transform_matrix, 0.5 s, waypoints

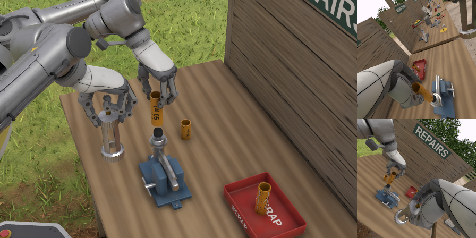R 454 -130 387, 0 0 -100, 88 47 0, 33, tips 14 26 134, 26 75 135, 7 75 135, -11 46 60. L 531 84 269, 0 1 -100, -85 53 0, 24, tips 15 -28 134, 26 -68 136, 7 -69 135, -11 -47 60. Base. Camera 639 -883 1036, -4 76 -65, 100 6 0
right matrix: -0.472 0.881 0.003 0.454 0.881 0.472 -0.001 -0.130 -0.002 0.003 -1.000 0.387; gripper: 0.033; thumb: 0.014 0.026 0.134; index: 0.026 0.075 0.135; middle: 0.007 0.075 0.135; ring: -0.011 0.046 0.060
left matrix: -0.530 -0.848 0.001 0.531 -0.848 0.530 0.005 0.084 -0.005 0.002 -1.000 0.269; gripper: 0.024; thumb: 0.015 -0.028 0.134; index: 0.026 -0.068 0.136; middle: 0.007 -0.069 0.135; ring: -0.011 -0.047 0.060
base: 0.000 0.000 0.000

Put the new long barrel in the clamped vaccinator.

right matrix: -0.472 0.881 0.003 0.454 0.881 0.472 -0.001 -0.129 -0.002 0.003 -1.000 0.387; gripper: 0.018; thumb: 0.015 0.057 0.124; index: 0.023 0.058 0.130; middle: 0.007 0.060 0.129
left matrix: -0.592 -0.806 -0.002 0.530 -0.806 0.592 0.001 0.083 0.000 0.002 -1.000 0.255; gripper: 0.009; thumb: 0.016 -0.043 0.131; index: 0.025 -0.057 0.133; middle: 0.007 -0.064 0.133
